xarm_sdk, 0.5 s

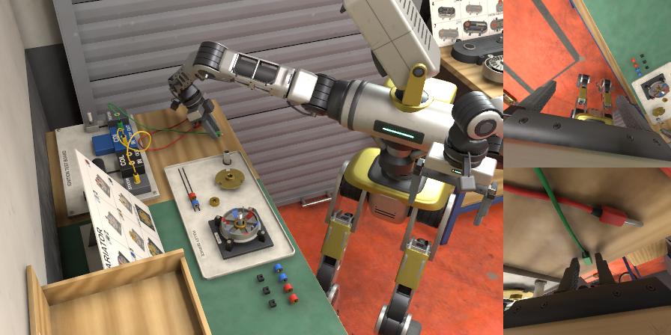R -37 -605 18, -15 47 -87, -95 -31 -1, 30. L 373 153 387, 0 0 -100, 0 -100 0, 110. Base. Camera 1165 158 1096, -67 -35 -66, -46 89 0
right.set_servo_cartesian([-37.4, -604.6, 18.3, -179.5, 29.5, -71.5])
right.set_gripper_position(230)
left.set_servo_cartesian([373.2, 153.2, 386.9, 180.0, 0.0, 0.1])
left.set_gripper_position(850)
base.move(0.0, 0.0, 0.0)

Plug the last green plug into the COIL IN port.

right.set_servo_cartesian([-37.9, -604.7, 16.7, -179.6, 29.5, -71.1])
right.set_gripper_position(0)
left.set_servo_cartesian([373.2, 153.3, 386.8, 180.0, 0.0, 0.1])
